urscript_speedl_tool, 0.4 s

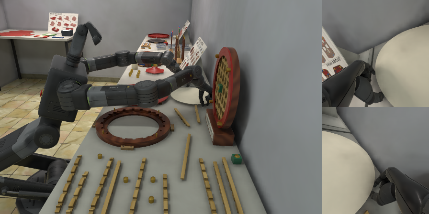R 263 532 1205, 2 100 1, 92 -2 39, 4, tips 15 33 124, 16 60 126, 6 44 74, -10 40 66, -21 38 54. L 156 532 1457, 2 100 1, -92 2 -39, 37, tips 14 -11 124, 15 -83 125, 6 -44 74, -10 -40 66, -21 -38 55. Base. Camera 547, 1 42 91, 100 -4 0

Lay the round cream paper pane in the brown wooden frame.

speedl(in_tool([0.014, 0.002, 0.001, 0.00, 0.00, 0.00]), a=5) # right
rq_move(244) # right
set_thumb([0.000, 0.000, 0.000]) # right
set_index([0.000, 0.000, 0.000]) # right
set_middle([0.000, 0.000, 0.000]) # right
set_ring([0.000, 0.000, 0.000]) # right
set_little([0.000, 0.000, 0.000]) # right
speedl(in_tool([0.016, 0.000, 0.001, 0.00, 0.00, 0.00]), a=5) # left
rq_move(156) # left
set_thumb([0.000, 0.000, 0.000]) # left
set_index([0.000, 0.000, 0.000]) # left
set_middle([0.000, 0.000, 0.000]) # left
set_ring([0.000, 0.000, 0.000]) # left
set_little([0.000, 0.000, 0.000]) # left
set_base([0.000, 0.000, 0.000])
